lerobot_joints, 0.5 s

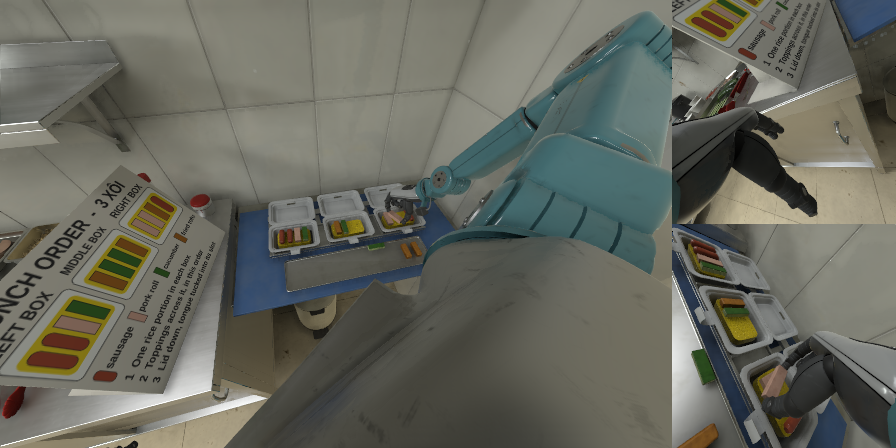R joints 8 107 -67 107 134 12 -29, 277 -559 92, -1 0 -100, 99 -17 -1, 32, tips 15 14 125, 15 77 125, 7 44 64. L joints -29 21 -8 135 -1 -65 23, 281 237 41, 0 0 -100, -100 0 0, 96, tips 15 12 123, 21 -106 124, 4 -106 125. Torso joints 424. Base. Head -48 49. Camera 87 -57 627, 44 -48 -76, -74 -67 0
{"right_j1.pos": 7.9, "right_j2.pos": 106.6, "right_j3.pos": -67.3, "right_j4.pos": 107.2, "right_j5.pos": 133.7, "right_j6.pos": 12.2, "right_j7.pos": -29.3, "right_grip.pos": 33, "right_thumb_x.pos": 15.2, "right_thumb_y.pos": 14.1, "right_thumb_z.pos": 124.7, "right_index_x.pos": 15.2, "right_index_y.pos": 77.4, "right_index_z.pos": 125.2, "right_middle_x.pos": 6.6, "right_middle_y.pos": 44.3, "right_middle_z.pos": 64.4, "left_j1.pos": -29.0, "left_j2.pos": 20.9, "left_j3.pos": -8.3, "left_j4.pos": 135.2, "left_j5.pos": -0.6, "left_j6.pos": -64.8, "left_j7.pos": 22.7, "left_grip.pos": 100, "left_thumb_x.pos": 15.1, "left_thumb_y.pos": 12.0, "left_thumb_z.pos": 123.1, "left_index_x.pos": 21.2, "left_index_y.pos": -105.7, "left_index_z.pos": 124.2, "left_middle_x.pos": 4.1, "left_middle_y.pos": -106.2, "left_middle_z.pos": 125.3, "t1.pos": 423.9, "forward.pos": 0.0, "left.pos": 0.0, "turn_left.pos": 0.0, "pan.pos": -47.7, "tilt.pos": 49.4}

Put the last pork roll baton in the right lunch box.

{"right_j1.pos": -12.7, "right_j2.pos": 108.5, "right_j3.pos": -50.1, "right_j4.pos": 107.5, "right_j5.pos": 161.9, "right_j6.pos": 22.5, "right_j7.pos": -35.8, "right_grip.pos": 18, "right_thumb_x.pos": 15.5, "right_thumb_y.pos": 22.2, "right_thumb_z.pos": 123.4, "right_index_x.pos": 15.8, "right_index_y.pos": 70.6, "right_index_z.pos": 124.4, "right_middle_x.pos": 6.6, "right_middle_y.pos": 44.3, "right_middle_z.pos": 64.5, "left_j1.pos": -29.1, "left_j2.pos": 20.9, "left_j3.pos": -8.3, "left_j4.pos": 135.1, "left_j5.pos": -0.6, "left_j6.pos": -64.7, "left_j7.pos": 22.7, "left_grip.pos": 100, "left_thumb_x.pos": 15.1, "left_thumb_y.pos": 12.0, "left_thumb_z.pos": 123.1, "left_index_x.pos": 21.2, "left_index_y.pos": -105.7, "left_index_z.pos": 124.2, "left_middle_x.pos": 4.1, "left_middle_y.pos": -106.2, "left_middle_z.pos": 125.3, "t1.pos": 424.3, "forward.pos": -0.2, "left.pos": -0.2, "turn_left.pos": 0.0, "pan.pos": -47.7, "tilt.pos": 49.4}
